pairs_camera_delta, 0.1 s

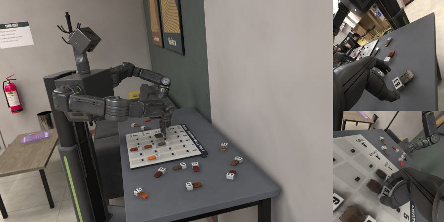R -13 121 1446, 11 94 32, -18 -29 94, 22, tips 13 20 104, 20 55 105, 6 55 105, -9 36 47, -18 35 43. L -42 -7 1861, 12 95 30, 51 -32 80, 53, tips 12 -6 104, 20 -72 106, 5 -72 105, -8 -34 55, -18 -33 50. Base. Camera 602, -11 -94 -31

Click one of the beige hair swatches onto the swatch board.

R: position x=+1 y=+1 z=+3 rotation rx=+0.0 ry=-0.8 rz=-0.5 grip=-15 thumb thumb_x=+3 thumb_y=+22 thumb_z=-7 index index_x=-2 index_y=-12 index_z=-4 middle middle_x=-1 middle_y=-10 middle_z=-4 ring ring_x=+0 ring_y=+0 ring_z=+0 little little_x=+0 little_y=+0 little_z=+0 | L: position x=+1 y=+1 z=+4 rotation rx=+0.5 ry=+0.4 rz=+0.2 grip=+1 thumb thumb_x=+0 thumb_y=+0 thumb_z=+0 index index_x=+0 index_y=+0 index_z=+0 middle middle_x=+0 middle_y=+0 middle_z=+0 ring ring_x=+0 ring_y=+0 ring_z=+0 little little_x=+0 little_y=+0 little_z=+0 | base forward=+0 left=+0 turn_left=+0.0
